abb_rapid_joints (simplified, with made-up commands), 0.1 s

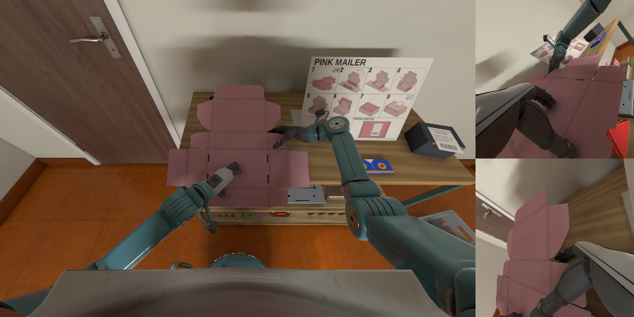R joints 40 13 -5 64 75 -80 27, 559 -119 828, -35 91 -22, 85 21 -49, 96, tips 15 -12 123, 21 106 124, 4 106 125. L joints 8 24 -42 122 -1 -44 18, 410 25 774, 34 -24 -91, -73 54 -41, 84, tips 15 3 125, 21 -96 125, 4 -97 126. Torso joints 257. Base. Head 0 56. Camera 159 0 1300, 56 0 -83, 0 -100 0
T_ROB_R: MoveAbsJ [40.2,13.4,-4.7,64.0,74.6,-80.5,26.9], v10, fine, tool0;
T_ROB_R: g_MoveTo 96.0;
T_ROB_R: Set_thumb [15.1,-12.1,123.1];
T_ROB_R: Set_index [21.2,105.7,124.2];
T_ROB_R: Set_middle [4.1,106.0,125.3];
T_ROB_L: MoveAbsJ [7.6,23.8,-42.5,122.2,-0.7,-44.2,18.3], v10, fine, tool0;
T_ROB_L: g_MoveTo 83.9;
T_ROB_L: Set_thumb [14.8,2.5,124.6];
T_ROB_L: Set_index [21.1,-96.1,125.1];
T_ROB_L: Set_middle [4.1,-96.7,125.7];
Set_torso [257.5];
Set_base [0.0,0.0,0.0];
Set_head [0.1,56.1];

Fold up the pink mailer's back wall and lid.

T_ROB_R: MoveAbsJ [40.1,13.2,-4.8,64.4,74.3,-80.2,27.3], v40, fine, tool0;
T_ROB_R: Set_thumb [15.0,-12.0,123.1];
T_ROB_R: Set_index [21.2,105.6,124.3];
T_ROB_R: Set_middle [4.0,106.2,125.2];
T_ROB_L: MoveAbsJ [7.6,23.7,-42.4,121.6,-0.6,-43.9,18.4], v30, fine, tool0;
T_ROB_L: g_MoveTo 83.5;
T_ROB_L: Set_thumb [15.8,1.6,124.8];
T_ROB_L: Set_index [21.1,-96.1,124.9];
T_ROB_L: Set_middle [3.3,-96.2,125.8];
Set_base [0.1,-0.1,0.0];
Set_head [0.1,56.0];
